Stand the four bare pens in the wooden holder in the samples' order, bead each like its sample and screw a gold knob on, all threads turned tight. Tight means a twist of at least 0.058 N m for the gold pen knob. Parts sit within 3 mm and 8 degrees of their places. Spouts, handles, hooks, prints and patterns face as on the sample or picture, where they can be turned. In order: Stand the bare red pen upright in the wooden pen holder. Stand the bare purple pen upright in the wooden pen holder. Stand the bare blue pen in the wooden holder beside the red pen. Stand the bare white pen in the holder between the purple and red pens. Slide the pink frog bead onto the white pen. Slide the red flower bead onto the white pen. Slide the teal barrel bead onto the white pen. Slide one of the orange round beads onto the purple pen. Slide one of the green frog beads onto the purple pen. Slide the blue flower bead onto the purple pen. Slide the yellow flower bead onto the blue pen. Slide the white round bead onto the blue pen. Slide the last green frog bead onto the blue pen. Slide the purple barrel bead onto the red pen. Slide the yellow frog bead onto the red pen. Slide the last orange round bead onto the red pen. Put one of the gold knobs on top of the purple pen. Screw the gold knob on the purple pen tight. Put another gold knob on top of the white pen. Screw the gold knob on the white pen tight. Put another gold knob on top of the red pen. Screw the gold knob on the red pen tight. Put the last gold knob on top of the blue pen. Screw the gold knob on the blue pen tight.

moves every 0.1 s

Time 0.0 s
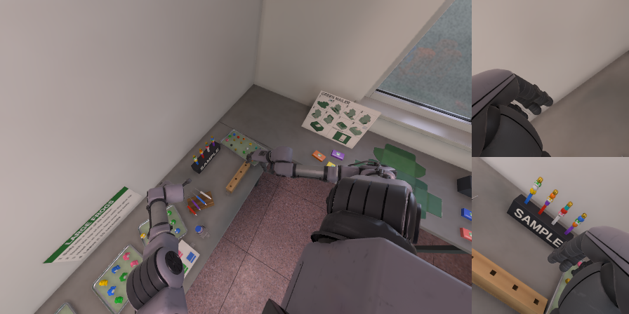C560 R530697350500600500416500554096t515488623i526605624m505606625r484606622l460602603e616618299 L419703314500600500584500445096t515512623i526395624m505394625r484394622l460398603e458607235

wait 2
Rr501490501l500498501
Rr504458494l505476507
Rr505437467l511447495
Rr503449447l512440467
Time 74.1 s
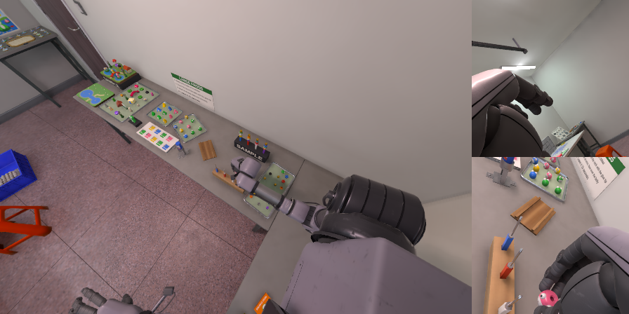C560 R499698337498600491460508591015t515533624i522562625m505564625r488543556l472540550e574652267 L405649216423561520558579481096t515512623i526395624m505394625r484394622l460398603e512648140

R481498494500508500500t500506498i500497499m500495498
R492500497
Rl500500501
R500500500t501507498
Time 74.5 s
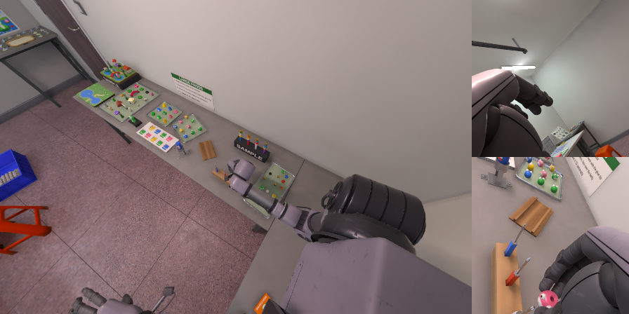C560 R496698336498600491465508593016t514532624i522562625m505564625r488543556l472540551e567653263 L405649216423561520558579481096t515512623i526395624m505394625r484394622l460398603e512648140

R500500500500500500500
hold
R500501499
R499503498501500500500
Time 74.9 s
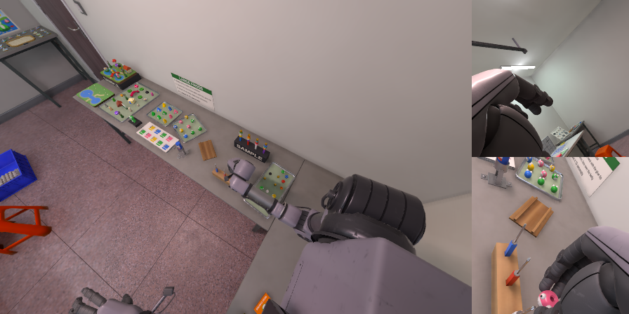C560 R496698336498600491465507593016t515532624i522562625m505564625r488543556l472540551e567653263 L405649216423561520558579481096t515512623i526395624m505394625r484394622l460398603e512648140

R498505497502500500500
R499507497
R499510498501500500500
R499512499501500501500
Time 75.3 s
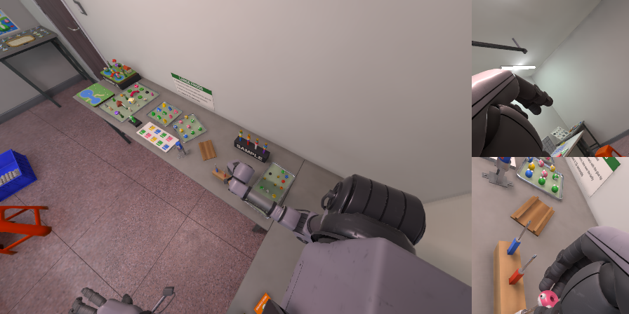C560 R495702335498600493465506593016t515532624i522562625m505564625r488543556l472540551e566653261 L405649216423561520558579481096t515512623i526395624m505394625r484394622l460398603e512648140

R499515500
R500517500
R500520500
R500522500
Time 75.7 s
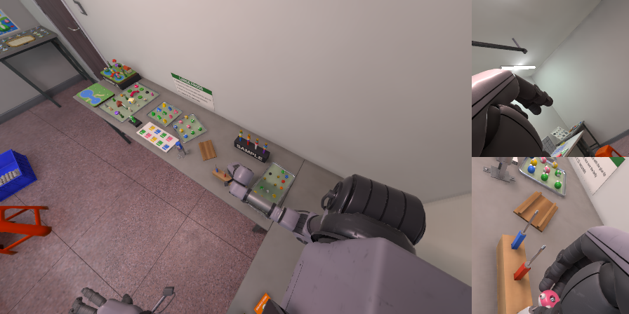C560 R495709335497600494465505593016t515532624i522562625m505564625r488543556l472540551e565654260 L405649216423561520558579481096t515512623i526395624m505394625r484394622l460398603e512648140

R500522500
R500519500
R500513500
R500508500
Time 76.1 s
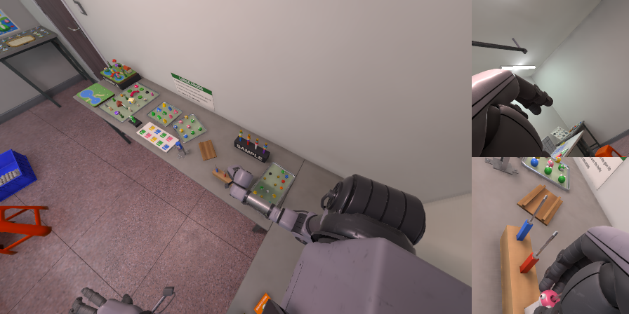C560 R495716336497600494465505593016t515532624i522562625m505564625r488543556l472540551e564654261 L405649216423561520558579481096t515512623i526395624m505394625r484394622l460398603e512648140

R500504500
hold
hold
hold
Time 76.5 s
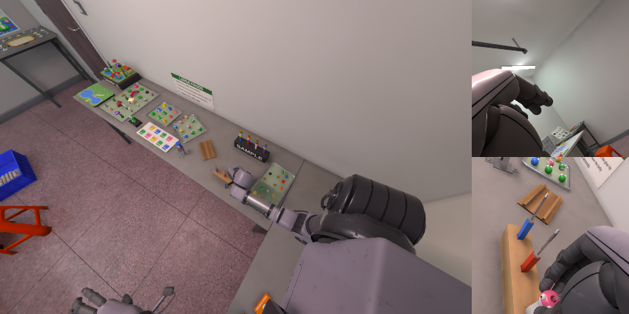C560 R495717336497600494465505593015t515532624i522561625m505564625r488543556l472540551e564654261 L405649216423561520558579481096t515512623i526395624m505394625r484394622l460398603e512648140

hold
hold
Ri500499500
R500500500500501499500
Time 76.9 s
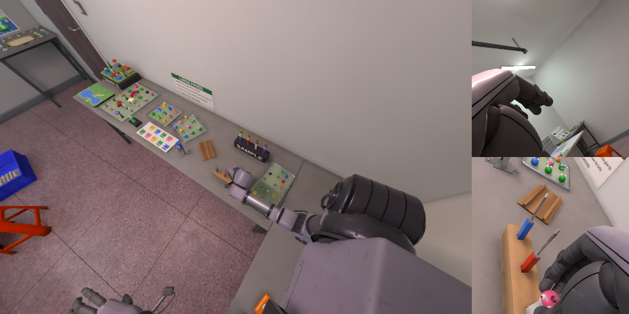C560 R495717336497600494465505593015t515532624i522562625m505564625r488543556l472540551e564654261 L405649216423561520558579481096t515512623i526395624m505394625r484394622l460398603e512648140

R500500500500503499500
R500500500500505500500
R500500500500507500500
R500500500500507500500
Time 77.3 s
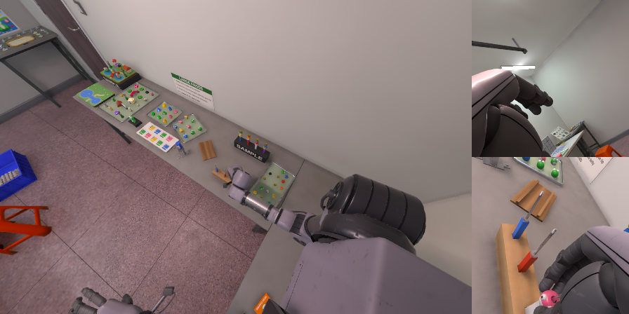C560 R495717336497600494472505596015t515532624i522562625m505564625r488543556l472540551e563654260 L405649216423561520558579481096t515512623i526395624m505394625r484394622l460398603e512648140

R500500500500506500500
R501500500500504500500
hold
hold
Rt500505499m500496499
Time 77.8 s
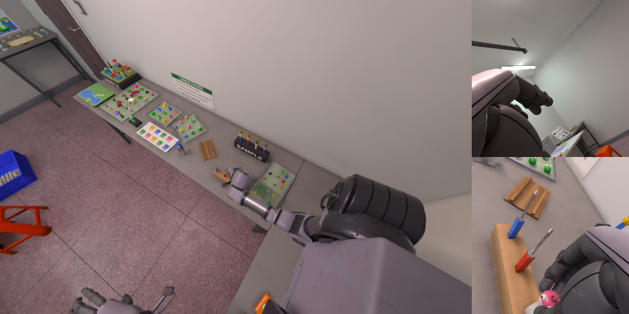C560 R495717336497600494477505597015t515532624i522562625m505564625r488543556l472540551e562654260 L405649216423561520558579481096t515512623i526395624m505394625r484394622l460398603e512648140

Rt500502500i500499500m500499500
Rt500499500i500501500m500501500
hold
Rt500499500i500501500m500501500
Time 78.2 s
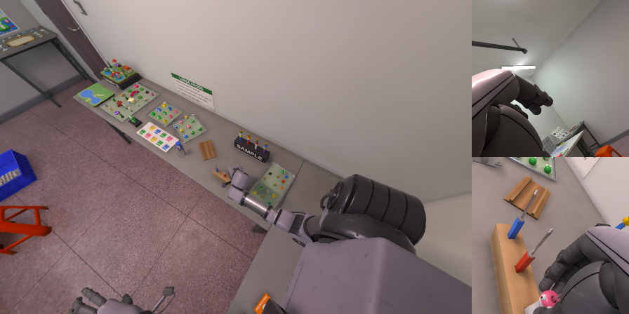C560 R495717336497600494477505597018t515531624i522562625m505565625r488543556l472540551e562654260 L405649216423561520558579481096t515512623i526395624m505394625r484394622l460398603e512648140

Rt500499500i500502500m500501500
Rt500497500i500503500m500503500
Rt500496500i500504500m500504500
Ri500504500m500502500r500499502l500499502
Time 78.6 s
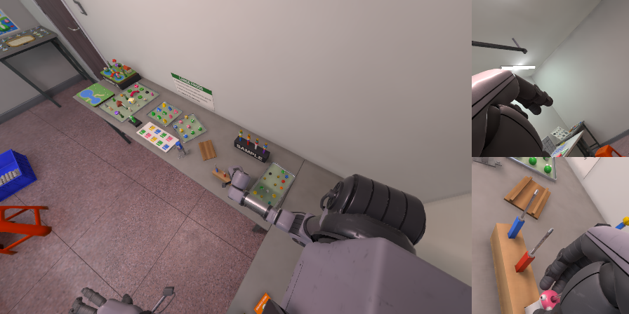C560 R495717336497600494477505597023t515528624i522565625m505568625r488543556l472540551e562654260 L405649216423561520558579481096t515512623i526395624m505394625r484394622l460398603e512648140

Rt500497500r500499505l500499504
Rr500499505l500499504
Rr500499506l500499505
Rr500499505
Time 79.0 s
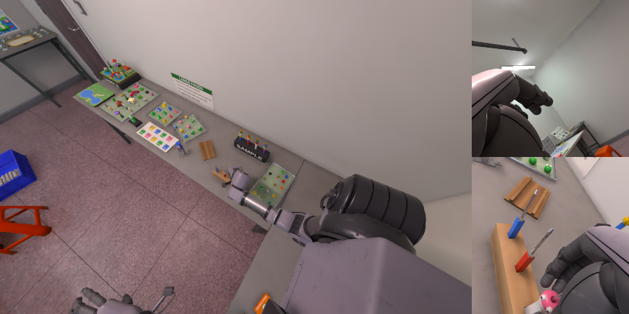C560 R495717336497600494477505597028t515526624i522568625m505569625r489541561l473539556e562654260 L405649216423561520558579481096t515512623i526395624m505394625r484394622l460398603e512648140

Rr500499504l500499503
hold
R500500500501499500500r500500501
R500500499503494499500r500500501
